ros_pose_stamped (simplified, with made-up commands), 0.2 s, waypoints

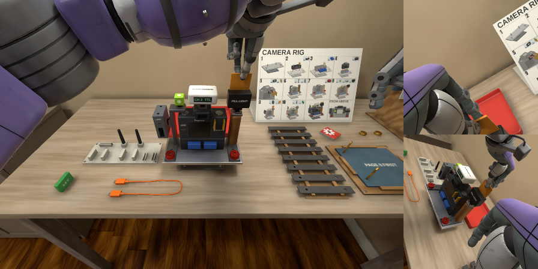R 387 -272 320, 0 0 -100, 76 64 0, 22, tips 15 21 124, 15 72 125, 6 43 74, -10 40 66. L 599 -99 291, 12 -2 -99, -99 -9 -12, 0, tips 14 -39 124, 24 -50 125, 6 -53 125, -10 -43 55. Base. Head 0 40. Camera 189 0 439, 77 0 -64, 0 -100 0
right_pose: {position: {x: 0.3873, y: -0.2720, z: 0.3202}, orientation: {x: 0.421, y: 0.907, z: -0.002, w: 0.000}}
right_gripper: {position: 0.0217}
right_thumb: {thumb_x: 0.0148, thumb_y: 0.0211, thumb_z: 0.1240}
right_index: {index_x: 0.0155, index_y: 0.0724, index_z: 0.1254}
right_middle: {middle_x: 0.0060, middle_y: 0.0432, middle_z: 0.0738}
right_ring: {ring_x: -0.0098, ring_y: 0.0400, ring_z: 0.0660}
left_pose: {position: {x: 0.5989, y: -0.0991, z: 0.2905}, orientation: {x: -0.735, y: 0.675, z: -0.052, w: 0.034}}
left_gripper: {position: 0.0000}
left_thumb: {thumb_x: 0.0145, thumb_y: -0.0394, thumb_z: 0.1239}
left_index: {index_x: 0.0243, index_y: -0.0501, index_z: 0.1250}
left_middle: {middle_x: 0.0057, middle_y: -0.0526, middle_z: 0.1249}
left_ring: {ring_x: -0.0099, ring_y: -0.0433, ring_z: 0.0552}
base: {forward: 0.0000, left: 0.0000, turn_left: 0.000}
head: {pan: 0.000, tilt: 0.698}

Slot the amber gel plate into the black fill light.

right_pose: {position: {x: 0.3877, y: -0.2719, z: 0.3201}, orientation: {x: 0.421, y: 0.907, z: -0.002, w: 0.000}}
right_gripper: {position: 0.0219}
right_thumb: {thumb_x: 0.0145, thumb_y: 0.0208, thumb_z: 0.1240}
right_index: {index_x: 0.0157, index_y: 0.0726, index_z: 0.1254}
right_middle: {middle_x: 0.0059, middle_y: 0.0435, middle_z: 0.0738}
right_ring: {ring_x: -0.0098, ring_y: 0.0398, ring_z: 0.0656}
left_pose: {position: {x: 0.5998, y: -0.0986, z: 0.2804}, orientation: {x: -0.735, y: 0.675, z: -0.052, w: 0.032}}
left_thumb: {thumb_x: 0.0207, thumb_y: -0.0708, thumb_z: 0.1084}
left_index: {index_x: 0.0176, index_y: -0.0311, index_z: 0.1151}
left_middle: {middle_x: 0.0048, middle_y: -0.0381, middle_z: 0.1164}
